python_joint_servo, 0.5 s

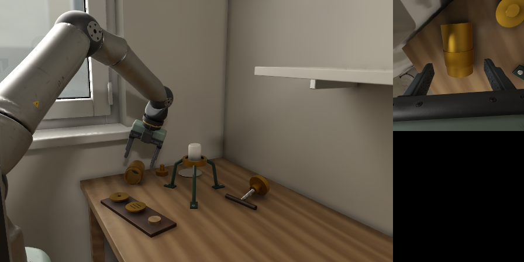R joints 45 45 -12 79 -148 -64 -40, 472 -427 86, 24 26 -94, -45 -82 -34, 80. Torso joints 531. Base. Camera -499 -80 411, 84 -49 -22, -50 -86 2
arm.servo_j([0.777, 0.793, -0.211, 1.379, -2.576, -1.123, -0.704])
arm.gripper.move(0.080)
torso.move(0.531)
base.move(0.000, 0.000, 0.000)

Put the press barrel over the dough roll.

arm.servo_j([0.760, 0.823, -0.207, 1.405, -2.561, -1.063, -0.716])
arm.gripper.move(0.075)
